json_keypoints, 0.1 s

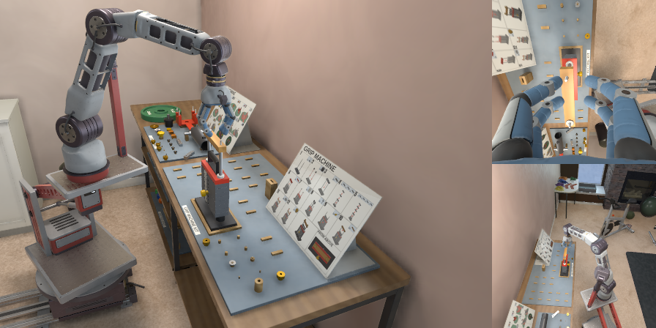R 800 234 384, -1 0 -100, -40 -92 0, 33, tips 18 -24 146, 18 25 147, -18 24 146, -18 -25 147. Base. Camera 1613 -484 798, -61 65 -44, 72 70 4
{"arm": {"points": [801.2, 233.3, 504.0, 810.8, 257.9, 383.9, 789.9, 209.2, 384.0], "thumb": [18.4, -24.5, 146.4], "index": [18.4, 24.5, 146.7], "middle": [-18.4, 24.1, 146.4], "ring": [-18.4, -24.7, 146.5]}, "base": [0.0, 0.0, 0.000]}

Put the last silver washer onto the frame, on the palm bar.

{"arm": {"points": [844.9, 208.7, 492.9, 855.1, 233.4, 372.9, 833.1, 184.7, 373.0], "thumb": [18.4, -24.9, 146.4], "index": [18.4, 24.7, 146.6], "middle": [-18.4, 24.0, 146.4], "ring": [-18.4, -24.9, 146.5]}}
